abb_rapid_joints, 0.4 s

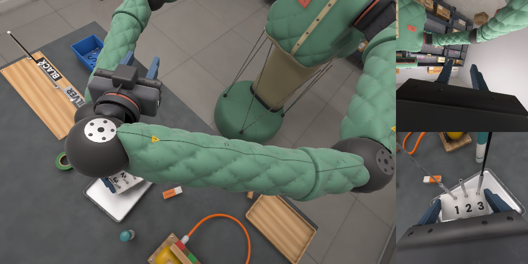R joints 78 18 -82 63 -68 56 -53, 993 90 51, 6 70 -71, 100 -8 0, 99. L joints 89 23 -76 65 -19 99 -80, 842 -11 374, -72 -66 -23, 68 -74 0, 41. Torso joints 586. Camera 977 265 715, -35 -24 -91, -77 62 13
T_ROB_R: MoveAbsJ [78.3,18.4,-82.4,63.1,-68.3,56.0,-52.6], vmax, fine, tool0;
T_ROB_R: g_MoveTo 99.2;
T_ROB_L: MoveAbsJ [88.9,22.9,-75.8,65.0,-19.4,98.6,-80.3], vmax, fine, tool0;
T_ROB_L: g_MoveTo 41.1;
Set_torso [586.2];

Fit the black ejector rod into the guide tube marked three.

T_ROB_R: MoveAbsJ [77.3,18.3,-82.2,62.8,-67.9,55.9,-53.3], vmax, fine, tool0;
T_ROB_R: g_MoveTo 89.5;
